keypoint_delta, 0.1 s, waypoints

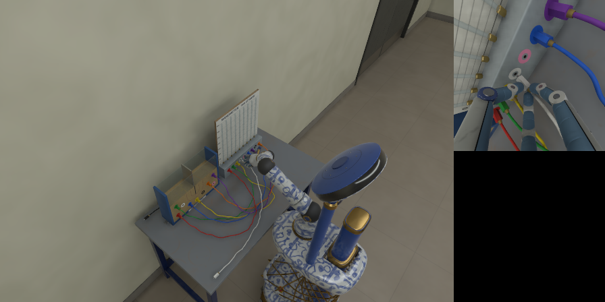R 92 1698 1497, -52 73 44, 55 68 -48, 10, tips 0 -19 146, 9 4 150, -10 4 150. Base. Camera 1768, -2 72 69, 100 3 0

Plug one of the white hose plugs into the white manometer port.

R495499502509508498497494507i486497494m514498494 B500500500
